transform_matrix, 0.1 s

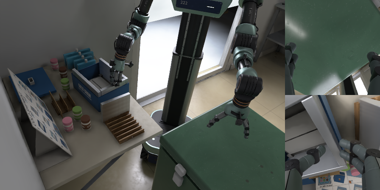R 438 -353 1009, 20 -20 -96, 77 63 3, 25, tips 0 -21 145, 12 21 147, -12 21 146. L 656 238 1087, 0 0 -100, 0 -100 0, 126, tips 0 75 145, 12 -74 147, -12 -74 147. Base. Camera 1374 20 1806, -73 -16 -66, -27 96 7
right matrix: -0.602 0.775 0.195 0.438 0.750 0.632 -0.196 -0.353 -0.275 0.028 -0.961 1.009; gripper: 0.025; thumb: 0.000 -0.021 0.145; index: 0.012 0.021 0.147; middle: -0.012 0.021 0.146
left matrix: 1.000 0.000 -0.002 0.656 0.000 -1.000 0.002 0.238 -0.002 -0.002 -1.000 1.087; gripper: 0.126; thumb: 0.000 0.075 0.145; index: 0.012 -0.074 0.147; middle: -0.012 -0.074 0.147
base: 0.000 0.000 0.000

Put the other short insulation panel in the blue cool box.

right matrix: -0.379 0.919 0.106 0.442 0.900 0.392 -0.188 -0.351 -0.214 0.024 -0.977 1.010; thumb: 0.000 -0.022 0.145
left matrix: 1.000 0.000 -0.002 0.657 0.000 -1.000 0.001 0.238 -0.002 -0.001 -1.000 1.086
